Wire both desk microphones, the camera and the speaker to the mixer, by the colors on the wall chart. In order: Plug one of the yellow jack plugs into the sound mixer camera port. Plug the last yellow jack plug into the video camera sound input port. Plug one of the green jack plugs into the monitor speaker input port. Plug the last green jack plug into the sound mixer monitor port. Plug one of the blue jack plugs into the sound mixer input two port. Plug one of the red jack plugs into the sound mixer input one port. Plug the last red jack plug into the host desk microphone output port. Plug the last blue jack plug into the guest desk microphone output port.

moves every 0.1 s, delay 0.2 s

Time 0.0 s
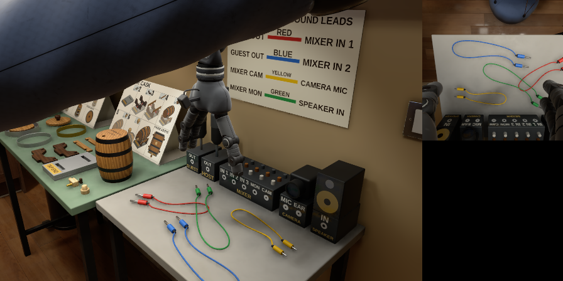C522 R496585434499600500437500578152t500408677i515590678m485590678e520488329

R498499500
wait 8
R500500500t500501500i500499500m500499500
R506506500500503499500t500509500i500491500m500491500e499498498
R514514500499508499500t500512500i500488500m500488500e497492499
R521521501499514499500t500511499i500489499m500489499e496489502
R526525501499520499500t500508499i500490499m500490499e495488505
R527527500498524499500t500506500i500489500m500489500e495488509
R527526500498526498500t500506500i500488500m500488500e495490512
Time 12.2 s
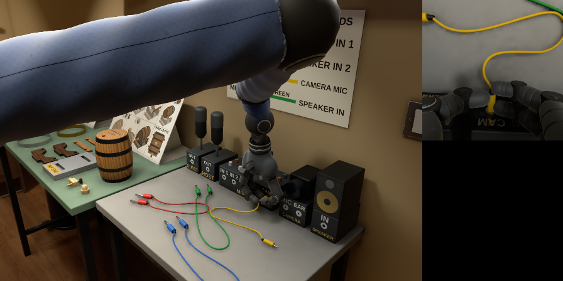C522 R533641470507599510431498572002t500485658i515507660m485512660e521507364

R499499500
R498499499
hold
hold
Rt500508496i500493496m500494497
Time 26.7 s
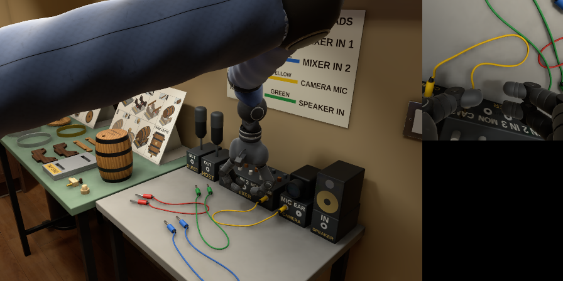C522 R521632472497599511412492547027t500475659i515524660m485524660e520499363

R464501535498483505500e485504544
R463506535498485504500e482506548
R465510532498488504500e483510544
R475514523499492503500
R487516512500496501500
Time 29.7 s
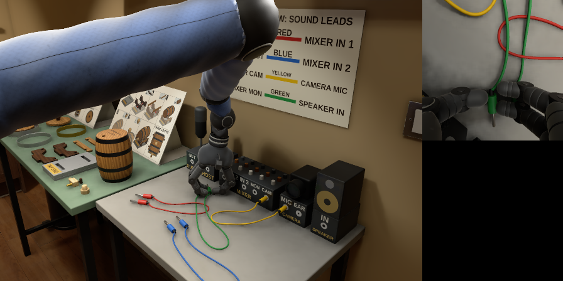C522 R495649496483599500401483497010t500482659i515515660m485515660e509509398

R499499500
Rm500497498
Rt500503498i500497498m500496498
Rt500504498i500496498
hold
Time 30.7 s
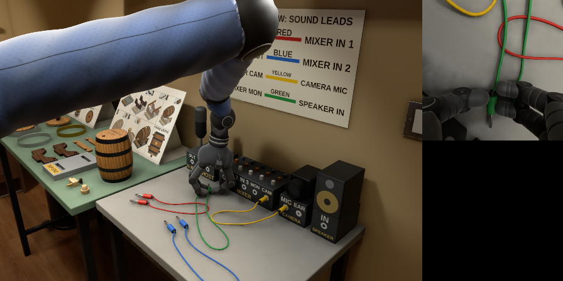C522 R495649496483599500401483497007t500484658i515513660m485514660e509509398

R499498500
R499495500
R498491500t500504498i500497499m500496499e498496502
R498489500t500503498e498494501
R498487500t500503499e498494501
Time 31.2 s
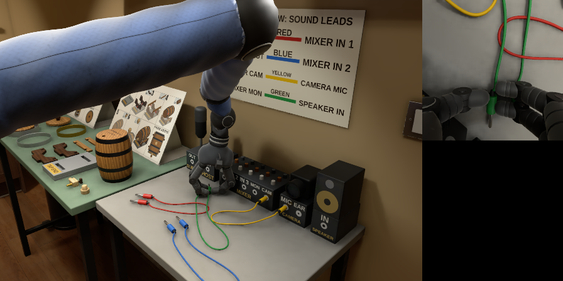C522 R495648496483599500401483497007t500484658i515513660m485514660e509508398

R499484500i500498499m500497499e498493500
R500480500t500503499
R499486500
R498494500
hold
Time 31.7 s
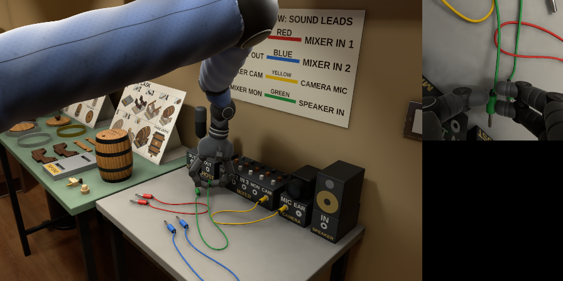C522 R495641496483599500401483497007t500484659i515513661m485514660e508503397

hold
R506489493500502500500
R513478484500504499500
R521472473501507499500i500497498
R525474466500510498500e513486462
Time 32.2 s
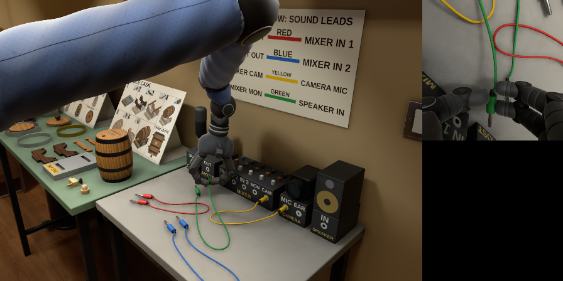C522 R496639495483599500401483498007t500484659i515513661m485514660e508502395

R530477463500512498500e513487460
R530478463500513497500e512489459
R530482462499515497500i500498499e512493458
R530485461499516497500m500497499e511497459
R531490460499516497500e510498460
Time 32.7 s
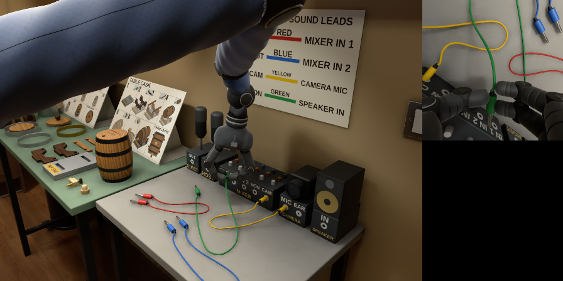C522 R510626478487599504402487516007t500484659i515513660m485513660e515493373

R532495460499517497500t500504498i500497498m500496498e508499462
R531501460499517497500t500503498e511513462
R532506460498516496500i500497499m500497499e513523462
R532510460498516497500t500504498
R531513461498515497500i500497498m500496498
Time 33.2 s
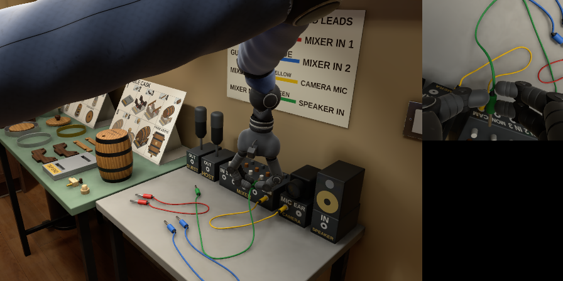C522 R527622456494600506411492545007t500484659i515513660m485513660e520493350

R531515462498514497500i500497498
R532517464498513497500t500503499i500498499m500497499e505514478
R533520469498511497500e506522481
R532523475499508498500e507530485
R526523485499505499500t500504498i500497498m500496498e506528494
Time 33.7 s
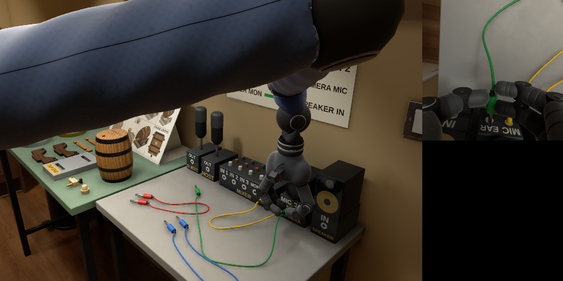C522 R545630435500600503427498568006t500484659i515512660m485513660e524501333

R518517494t500503498m500497498e504518503
R507508501e502509505
Ri500498499e500502503
R498498500m500497499
R499498499500500499500
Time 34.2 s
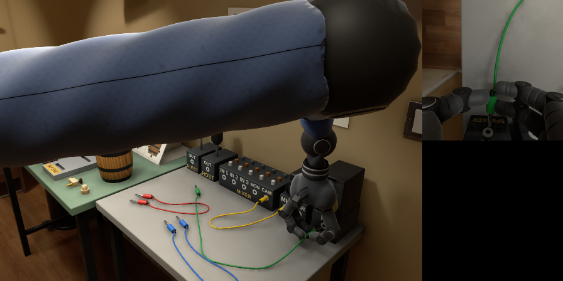C522 R558640428501600502432499574007t500484659i515512660m485513660e526511330

hold
R499499500
R499498501
R502498502499499501500
R505499503
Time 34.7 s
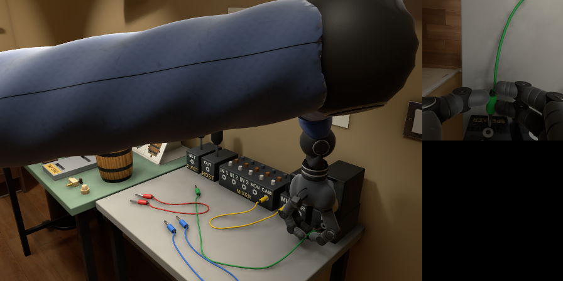C522 R558641428502600502432500574007t500484659i515512660m485513661e526511330

R505500504499499501500
R504499503
R503498504
R503498505
R504498506
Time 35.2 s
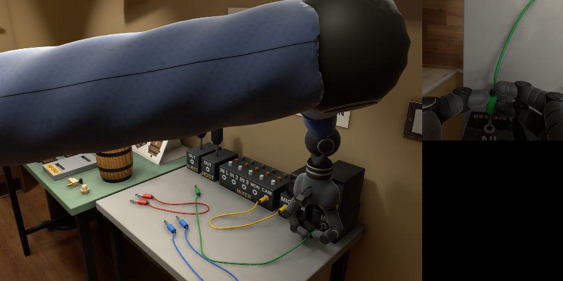C522 R560641430501600501431500573007t500484659i515512661m485513661e526511333

R504498505m500496498
R502498503t500504498i500497499
R501498502
Rm500495498
Ri500497498
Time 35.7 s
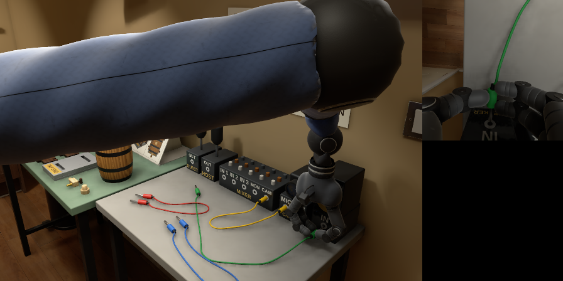C522 R562641431501600501431500573006t500484659i515512660m485514661e526512335

R500497502
R496497499
R493498495
R493498495i500498499m500496498
Rt500503498
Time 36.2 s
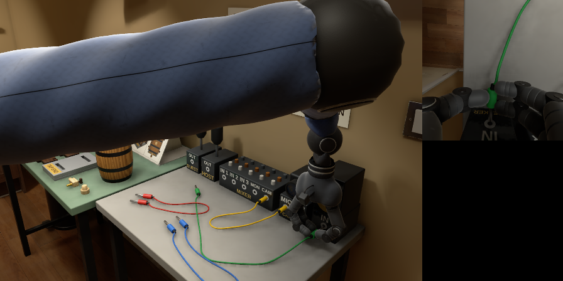C522 R562641431501600501431500573006t500484659i515511660m485514661e526512335

Ri500499499m500497498
hold
hold
R500498501502500497500t500503499
R501498502505500494500
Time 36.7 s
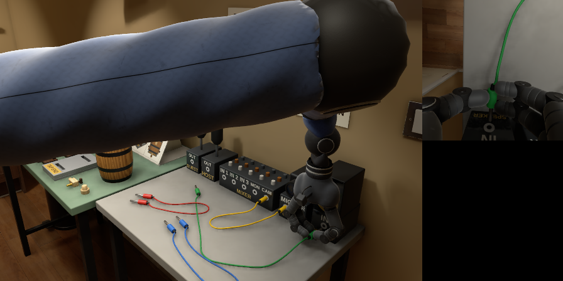C522 R560641430501600501431500573006t500484659i515512660m485514661e526512333

R502498502
R503498503
R503499505
R503499505
R504498505
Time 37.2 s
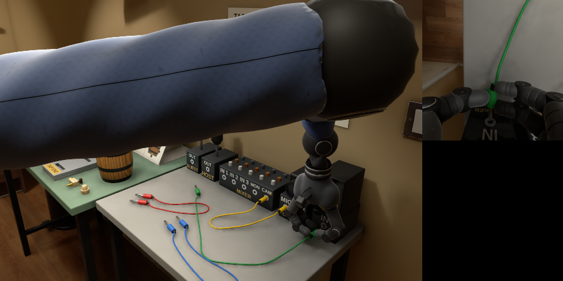C522 R562641431506600505431500573006t500484659i515512660m485514661e526512330

R503498504
R501498502
Ri500498499
Rt500503498m500496498
Rt500504498i500497499m500495498
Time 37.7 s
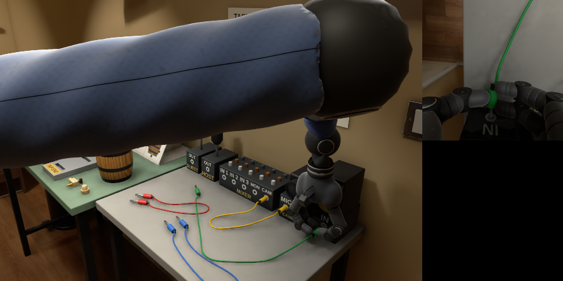C522 R564641433506600505431500573006t500484659i515512660m485514661e526513332

R500498502501500499500t500505497i500496498
R502498503502500498500t500508495i500494497m500492496
R504498505502500498500t500510494i500492496m500490495
R505498506502499497500e500500502
R506498507503499497500
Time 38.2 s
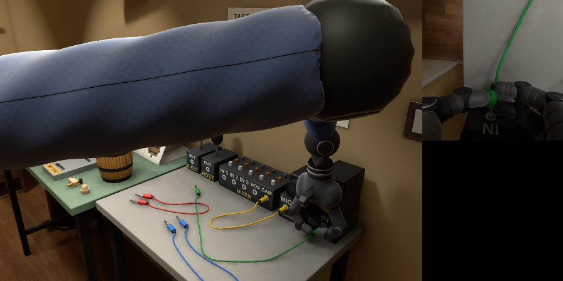C522 R564641433507600507431500573006t500484659i515512660m485514661e526513331

hold
hold
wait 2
Rt500506496i500497498m500494496
Rt500498499i500504500m500502498
Rt500493501i500510501m500507499
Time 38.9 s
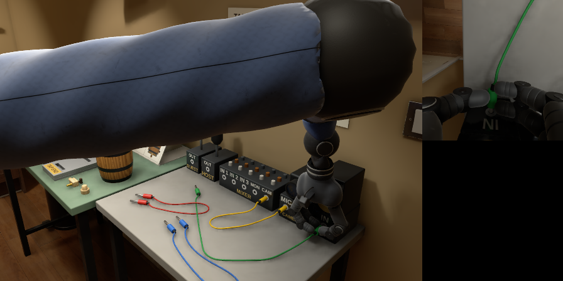C522 R565641434510599509431500572006t500484659i515511659m485514661e526512330

Rt500492501i500511502m500508500
Ri500511503
Rt500498499i500510503
Ri500506502m500501500
R498498500500499500500i500500501
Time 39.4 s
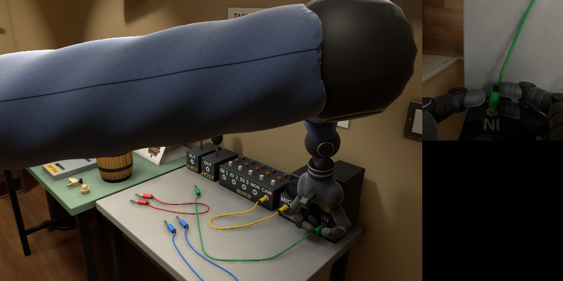C522 R566641434510599509430500572020t500477659i515519658m485521660e526512330

R495499497500496500500i500498500
R492500495499493500500i500497500
R491501494499491500500
R491501494500491501500
R494501496500494501500
